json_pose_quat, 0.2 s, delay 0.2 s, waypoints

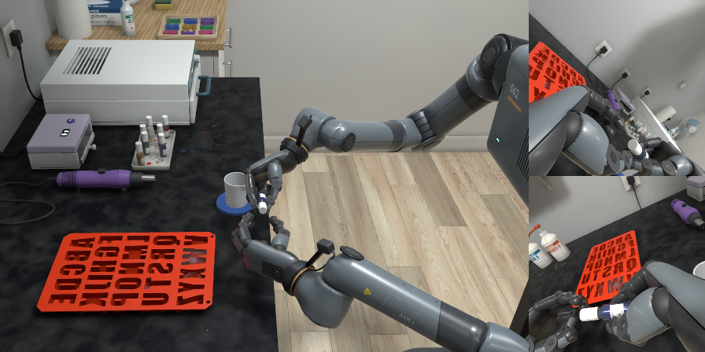R 603 -40 102, 7 86 -50, 96 -20 -20, 0, tips 16 38 123, 24 53 125, 6 44 67, -13 41 60. L 605 25 116, 0 -100 0, -100 0 0, 29, tips 17 -24 123, 26 -69 125, 6 -70 124, -13 -40 66. Camera 642 875 808, -4 -82 -57, -100 4 2
{"right": {"position": [0.603, -0.040, 0.102], "rotation": [0.377, -0.701, -0.510, -0.326], "gripper": 0.000, "thumb": [0.016, 0.038, 0.123], "index": [0.024, 0.053, 0.125], "middle": [0.006, 0.044, 0.067], "ring": [-0.013, 0.041, 0.060]}, "left": {"position": [0.605, 0.025, 0.116], "rotation": [0.500, 0.501, -0.499, 0.500], "gripper": 0.029, "thumb": [0.017, -0.024, 0.123], "index": [0.026, -0.069, 0.125], "middle": [0.006, -0.070, 0.124], "ring": [-0.013, -0.040, 0.066]}}

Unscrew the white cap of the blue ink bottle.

{"right": {"position": [0.602, -0.041, 0.102], "thumb": [0.017, 0.042, 0.122], "index": [0.024, 0.049, 0.123], "middle": [0.006, 0.044, 0.065], "ring": [-0.013, 0.042, 0.058]}, "left": {"position": [0.605, 0.024, 0.116], "rotation": [0.498, 0.504, -0.500, 0.498], "index": [0.025, -0.069, 0.125], "middle": [0.006, -0.069, 0.124]}}
